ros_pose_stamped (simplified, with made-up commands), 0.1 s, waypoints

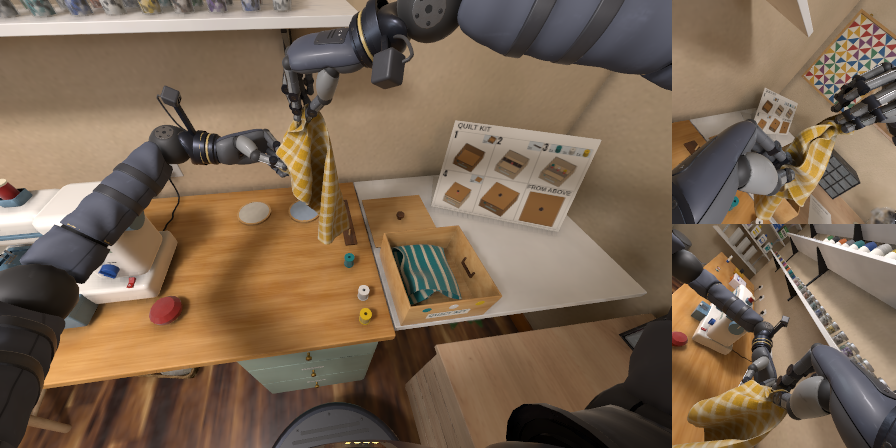R 540 -13 475, 34 24 -91, 31 89 35, 0, tips 14 39 125, 22 50 126, 7 50 127, -12 47 122, -27 49 110. L 557 29 374, -66 -73 -20, -74 67 0, 0, tips 14 -39 125, 22 -50 126, 4 -49 125, -13 -47 121, -27 -49 110. Base. Head -8 48. Camera 129 -11 657, 66 -9 -74, -14 -99 0
right_pose: {position: {x: 0.5400, y: -0.0130, z: 0.4752}, orientation: {x: 0.185, y: 0.960, z: 0.152, w: 0.147}}
right_gripper: {position: 0.0000}
right_thumb: {thumb_x: 0.0144, thumb_y: 0.0388, thumb_z: 0.1246}
right_index: {index_x: 0.0217, index_y: 0.0502, index_z: 0.1256}
right_middle: {middle_x: 0.0072, middle_y: 0.0500, middle_z: 0.1268}
right_ring: {ring_x: -0.0125, ring_y: 0.0471, ring_z: 0.1215}
right_little: {little_x: -0.0271, little_y: 0.0494, little_z: 0.1096}
left_pose: {position: {x: 0.5574, y: 0.0293, z: 0.3740}, orientation: {x: 0.314, y: -0.707, z: 0.259, w: 0.579}}
left_gripper: {position: 0.0000}
left_thumb: {thumb_x: 0.0136, thumb_y: -0.0385, thumb_z: 0.1247}
left_index: {index_x: 0.0219, index_y: -0.0503, index_z: 0.1256}
left_middle: {middle_x: 0.0035, middle_y: -0.0487, middle_z: 0.1252}
left_ring: {ring_x: -0.0129, ring_y: -0.0470, ring_z: 0.1212}
left_little: {little_x: -0.0272, little_y: -0.0489, little_z: 0.1095}
base: {forward: 0.0000, left: 0.0000, turn_left: 0.000}
head: {pan: -0.139, tilt: 0.836}

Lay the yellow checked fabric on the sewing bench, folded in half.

right_pose: {position: {x: 0.5349, y: -0.0204, z: 0.4692}, orientation: {x: 0.190, y: 0.959, z: 0.156, w: 0.143}}
right_thumb: {thumb_x: 0.0192, thumb_y: 0.0734, thumb_z: 0.1067}
right_index: {index_x: 0.0187, index_y: 0.0291, index_z: 0.1156}
right_middle: {middle_x: 0.0055, middle_y: 0.0377, middle_z: 0.1195}
right_little: {little_x: -0.0275, little_y: 0.0498, little_z: 0.1096}
left_pose: {position: {x: 0.5601, y: 0.0491, z: 0.4040}, orientation: {x: 0.407, y: -0.691, z: 0.320, w: 0.504}}
left_thumb: {thumb_x: 0.0196, thumb_y: -0.0733, thumb_z: 0.1073}
left_index: {index_x: 0.0183, index_y: -0.0284, index_z: 0.1157}
left_middle: {middle_x: 0.0049, middle_y: -0.0394, middle_z: 0.1204}
left_ring: {ring_x: -0.0129, ring_y: -0.0478, ring_z: 0.1211}
left_little: {little_x: -0.0271, little_y: -0.0489, little_z: 0.1095}
base: {forward: 0.0007, left: 0.0000, turn_left: 0.000}
head: {pan: -0.123, tilt: 0.831}
